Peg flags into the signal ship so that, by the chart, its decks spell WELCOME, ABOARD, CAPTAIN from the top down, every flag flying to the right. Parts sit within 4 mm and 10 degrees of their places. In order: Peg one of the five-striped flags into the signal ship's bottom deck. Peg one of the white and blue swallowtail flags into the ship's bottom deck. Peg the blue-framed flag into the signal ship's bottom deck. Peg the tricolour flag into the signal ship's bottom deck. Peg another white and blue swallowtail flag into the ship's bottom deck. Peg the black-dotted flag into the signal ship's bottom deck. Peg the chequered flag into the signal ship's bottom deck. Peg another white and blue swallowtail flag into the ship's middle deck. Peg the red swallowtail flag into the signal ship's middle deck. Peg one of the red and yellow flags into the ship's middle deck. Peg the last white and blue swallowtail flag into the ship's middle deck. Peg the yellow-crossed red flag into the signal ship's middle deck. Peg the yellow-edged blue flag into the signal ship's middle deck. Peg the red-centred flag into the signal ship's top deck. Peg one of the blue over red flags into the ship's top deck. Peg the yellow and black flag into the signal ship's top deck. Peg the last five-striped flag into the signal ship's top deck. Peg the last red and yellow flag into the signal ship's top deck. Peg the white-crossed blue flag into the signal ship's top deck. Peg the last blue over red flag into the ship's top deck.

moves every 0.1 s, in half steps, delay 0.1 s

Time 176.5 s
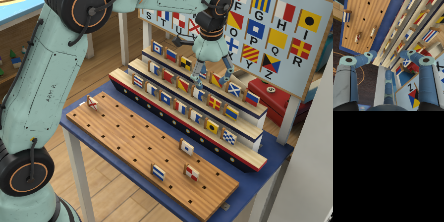C544 R530674465505600506567492574060t500462646i533519646m468519646e461589415

R390498477
R390498477
R390498475
R396500475
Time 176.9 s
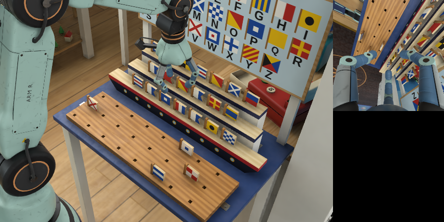C544 R506674460505600505567492574060t500462646i533519646m468519646e444580405

R423500482
R453500489
R478500496
hold
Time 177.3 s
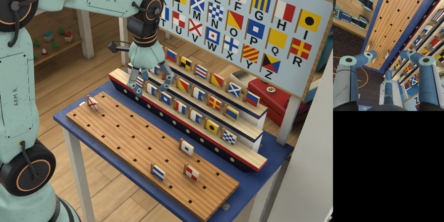C544 R491674456505600505567493574060t500462646i533519646m468519646e433577395

hold
hold
hold
hold
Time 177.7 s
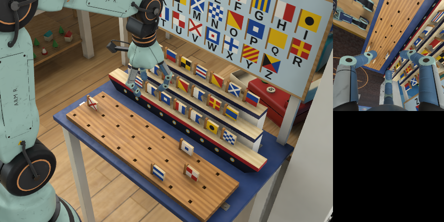C544 R490674456504600505567493574060t500462646i533519646m468519646e433577395

hold
hold
hold
hold
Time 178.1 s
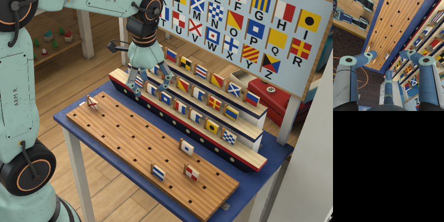C544 R490674456504600505567493574060t500462646i533519646m468519646e433577395

hold
hold
hold
hold
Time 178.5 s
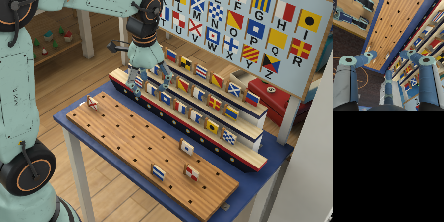C544 R490674456504600505567493574060t500462646i533519646m468519646e433577395

done
